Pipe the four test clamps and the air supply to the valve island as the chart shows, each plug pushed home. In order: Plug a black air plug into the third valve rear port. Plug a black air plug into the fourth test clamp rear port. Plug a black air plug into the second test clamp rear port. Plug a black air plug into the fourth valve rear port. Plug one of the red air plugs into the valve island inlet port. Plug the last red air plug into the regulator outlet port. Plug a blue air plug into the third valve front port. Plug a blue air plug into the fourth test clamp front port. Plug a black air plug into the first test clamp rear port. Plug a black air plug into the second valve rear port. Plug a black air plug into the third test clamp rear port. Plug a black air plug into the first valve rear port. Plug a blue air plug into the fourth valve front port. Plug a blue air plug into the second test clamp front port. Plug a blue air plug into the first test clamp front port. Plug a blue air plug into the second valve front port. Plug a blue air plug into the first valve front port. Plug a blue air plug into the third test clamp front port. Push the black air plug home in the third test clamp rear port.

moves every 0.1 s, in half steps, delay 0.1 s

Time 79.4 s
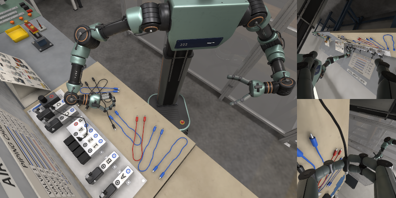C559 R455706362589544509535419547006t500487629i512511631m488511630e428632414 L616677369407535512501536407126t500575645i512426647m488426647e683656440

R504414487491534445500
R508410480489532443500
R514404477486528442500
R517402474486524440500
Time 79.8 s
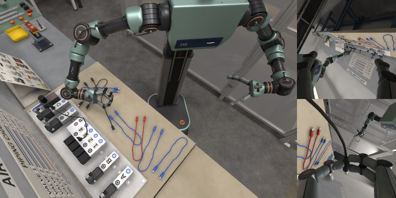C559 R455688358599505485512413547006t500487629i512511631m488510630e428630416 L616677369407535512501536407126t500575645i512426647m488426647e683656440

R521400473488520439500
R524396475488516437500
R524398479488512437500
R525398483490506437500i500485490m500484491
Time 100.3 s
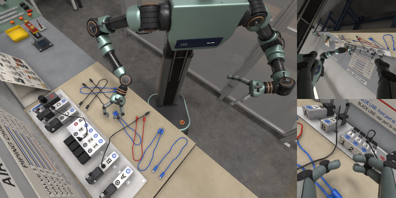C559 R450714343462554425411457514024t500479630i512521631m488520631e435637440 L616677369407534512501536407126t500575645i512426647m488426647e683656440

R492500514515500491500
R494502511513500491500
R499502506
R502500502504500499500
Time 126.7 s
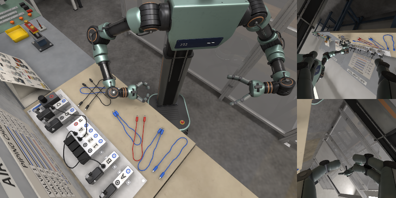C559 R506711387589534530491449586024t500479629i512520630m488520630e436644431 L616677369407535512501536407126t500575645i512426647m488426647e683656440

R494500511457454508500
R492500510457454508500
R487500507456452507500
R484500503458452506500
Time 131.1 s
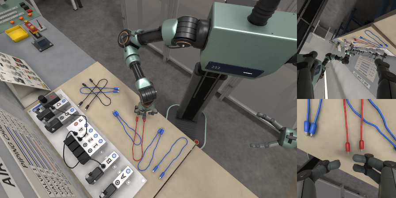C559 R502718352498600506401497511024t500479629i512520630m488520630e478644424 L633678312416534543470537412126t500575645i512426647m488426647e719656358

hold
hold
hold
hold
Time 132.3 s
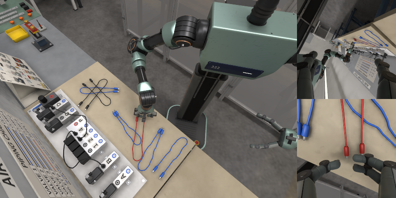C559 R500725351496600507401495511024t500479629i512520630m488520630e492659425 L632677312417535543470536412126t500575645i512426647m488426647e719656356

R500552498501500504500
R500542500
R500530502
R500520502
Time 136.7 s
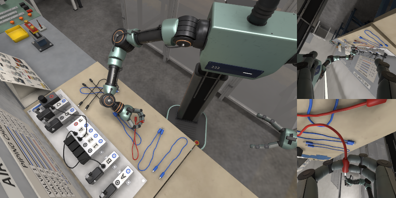C559 R496711334576559473529506595007t500486629i512510630m488510631e472638416 L632677312416535543470536412126t500575645i512426647m488426647e719656356

R458482484522554467500
R454484485522554465500
R452484485522552465500
R451484487522552465500
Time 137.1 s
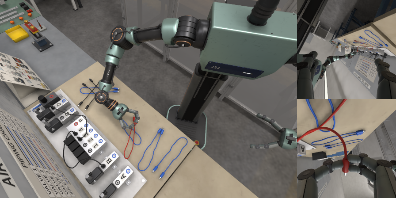C559 R487707330575547452561480576007t500486629i512510630m488510631e471635417 L632677312416535543470536412126t500575645i512426647m488426647e719656356

R449484488519552464500
R445488488517550462500
R441488489517550462500
R439488492515552460500
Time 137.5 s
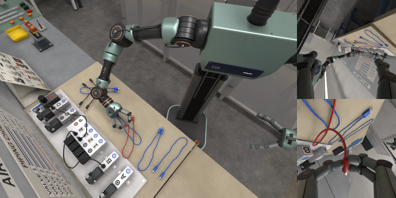C559 R475704326564537433575451545007t500486629i512510630m488510631e471633418 L632677312416535543470536412126t500575645i512426647m488426647e719656356

R442490495512550459500
R440492497510550457500t500515491i500488493m500487492
R440494497508548458500t500514492i500489494m500487493
R441494499504548456500
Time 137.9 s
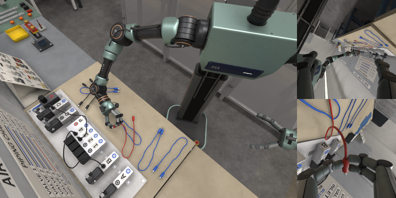C559 R461702324546528416567426512007t500486629i512510630m488510631e471632420 L632677312416535543470536412126t500575645i512426647m488426647e719656356

R441494501499550453500
R444498503497550452500t500515491i500488493
R446500505493546453500t500516489i500487492m500485491
R448500504489544453500t500516490i500487493m500486492
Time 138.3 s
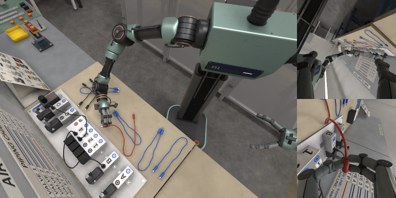C559 R448701324521518404539408491007t500486629i512510630m488510631e473635422 L632677312416535543470536412126t500575645i512426647m488426647e719656356

R448500506486544452500t500513492i500489494m500488493
R449502508484544450500t500514492i500488494m500487493
R449502508482542451500t500516490i500487493m500485492
R449504508482540451500t500513492i500489494m500488493
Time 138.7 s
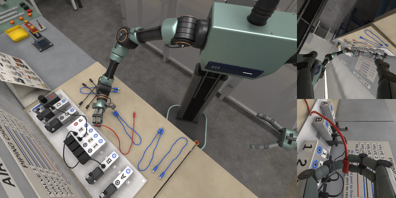C559 R436701324494506400501400493007t500486629i512510630m488510631e478642425 L632677312416535543470536412126t500575645i512426647m488426647e719656356

R447506510480538451500t500514492
R447506512478538449500
R450508514476536450500
R448508514474536450500t500515491i500488493m500487492
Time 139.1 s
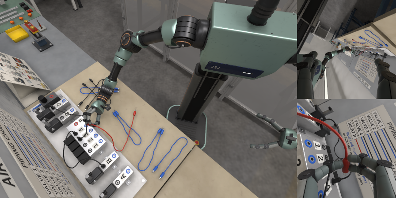C559 R424703326468500405466407512007t500486629i512510630m488510631e481648424 L632677312416535543470536412126t500575645i512426647m488426647e719656356

R448510516472534450500i500488494m500487493
R450512516470532451500t500515490i500487493m500486492
R451514518470532449500t500515491
R451514518468532451500t500516490
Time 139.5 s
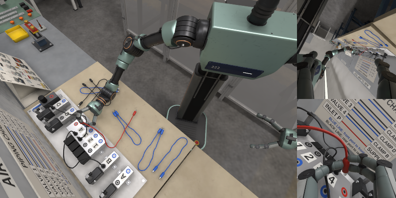C559 R412705330445498416441430540006t500486629i512510630m488510631e484653422 L632677312416535543470536412126t500575645i512426647m488426647e719656356

R454516517468530453500t500517489i500486492m500485491
R458516516469528457500t500516490i500487493m500486492
R462516516470526461500t500515491i500488493
R468514514473524467500t500514492i500489494m500487493
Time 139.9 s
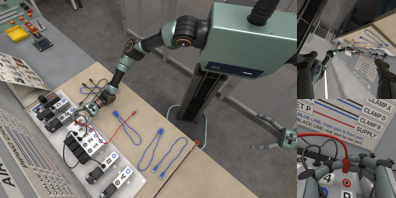C559 R402709333429503430434464566006t500486629i512510630m488510631e485656419 L632677312416535543470536412126t500575645i512426647m488426647e719656356

R474512513478520472500
R485506509487512484500
hold
R500498502
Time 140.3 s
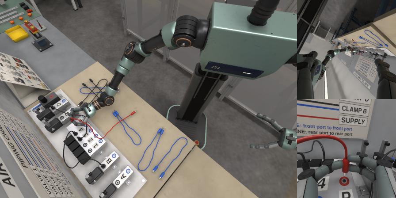C559 R396712336421507440439489579007t500486629i512510630m488510631e486658416 L632677312417535543470536412126t500575645i512426647m488426647e719656356

hold
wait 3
R500496502
hold
hold
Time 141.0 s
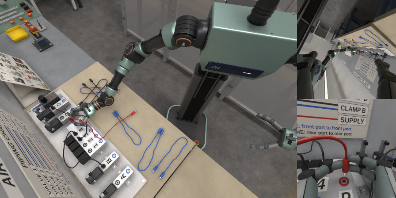C559 R396712336420507440440489579007t500486629i512510630m488510631e486658416 L632677312416535543470536412126t500575645i512426647m488426647e719656356

hold
R502500502
R504502501500498502500
R507506503501498504500
R507506505499500504500
R507506503
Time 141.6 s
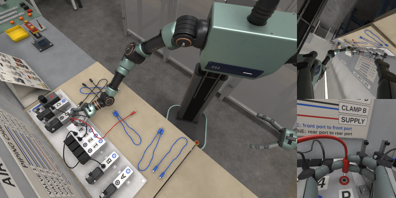C559 R397713336421506439439488578007t500486629i512510630m488510631e486659415 L632677312416535543470536412126t500575645i512426647m488426647e719656356

R504508501500500502500
R502510502
R500510502
R500508502
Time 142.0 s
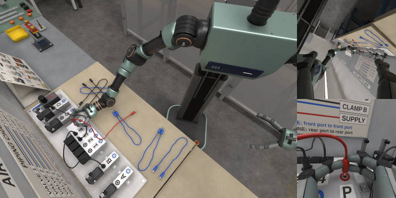C559 R397715336421505439439487578007t500486629i512510630m488510631e488661414 L632677312416535543470536412126t500575645i512426647m488426647e719656356

R502508502
R502510502
R500510502
R503512504t500516490i500487493m500485491
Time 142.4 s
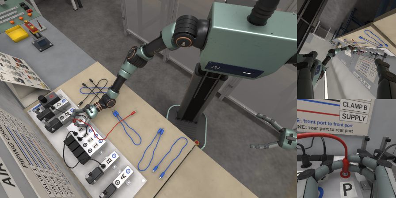C559 R397717336421505439439487578007t500486629i512510630m488510631e489663412 L632677312416535543470536412126t500575645i512426647m488426647e719656356

R503514504t500518488i500486492m500484490
R503516504t500519487i500484491m500483489
R503518506
R505522507
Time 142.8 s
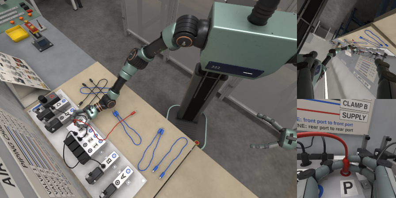C559 R397718336421504439439487578006t500487629i512510630m488510631e490664410 L632677312416534543470536412126t500575645i512426647m488426647e719656356

R505526507
R505530507
R505534507
R506540509
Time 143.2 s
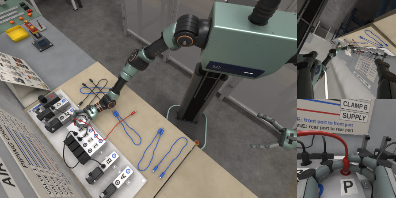C559 R397718336421503439439486578006t500487629i512510630m488510631e490665408 L633677312416534543470536412126t500575645i512426647m488426647e719656356

R506544509
R494506499500500498500
hold
R496506499500500500500
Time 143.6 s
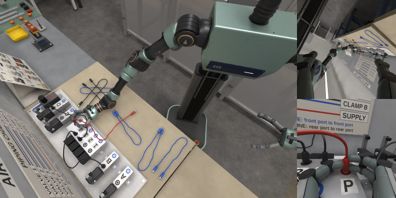C559 R397718336421503439439487578006t500487629i512510631m488510631e490665407 L633677312416534543470536412126t500575645i512426647m488426647e719656356

L498498500
hold
hold
hold
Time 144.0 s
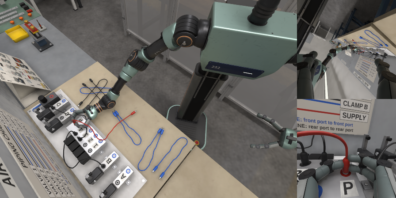C559 R397718335421503439439487578006t500487629i512510631m488510631e490665408 L632677312416534543470536412126t500575645i512426647m488426647e719656356

R501510504
R501514506
R501520506
R501524506
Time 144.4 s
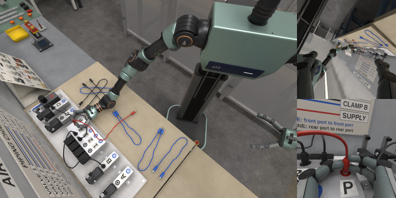C559 R397718335421502439439486578006t500487629i512510631m488510631e490665408 L633677312416534543470536412126t500575645i512426647m488426647e719656356

R501528506
R501528506
R504530507
R504534507
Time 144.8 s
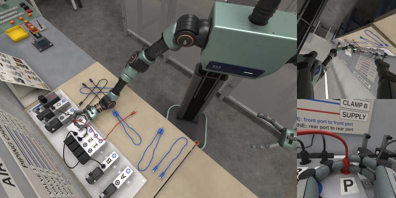C559 R397719335421502439439488578006t500487629i512510631m488510631e491666405 L633677312416534543470536412126t500575645i512426647m488426647e719656356

R504538509
R506544509
R506548509
R506552511
